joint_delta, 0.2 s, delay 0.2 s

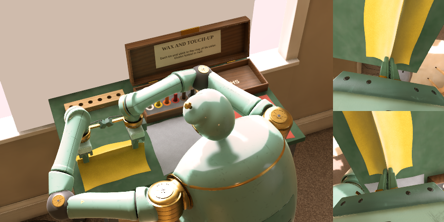R joints 119 -7 -86 82 136 -115 57, 481 113 869, 1 1 -100, 94 -33 1, 2. L joints 102 55 -66 106 142 -138 -7, 543 288 869, 1 0 -100, -94 34 0, 2. Torso joints 130. Base. Camera -531 764 2272, 55 -43 -72, -63 -77 -2

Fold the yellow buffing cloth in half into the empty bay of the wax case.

R585482511500543448547498 L539521550528525491516498 B500500500
